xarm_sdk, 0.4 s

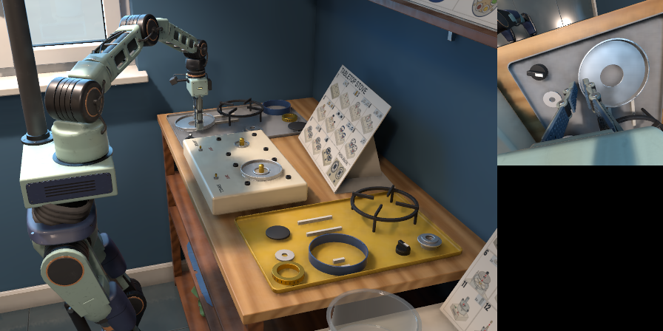R 444 534 868, 0 0 -100, 1 100 0, 17. Base. Camera 47 -1409 1667, 26 86 -44, 96 -29 -1
arm.set_servo_cartesian([444.2, 534.0, 867.7, 179.7, 0.0, 179.7])
arm.set_gripper_position(103)
base.move(0.0, 0.0, 0.0)

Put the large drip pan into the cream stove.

arm.set_servo_cartesian([444.4, 534.4, 863.6, 179.5, 0.1, 179.7])
base.move(-0.1, -0.2, 0.0)
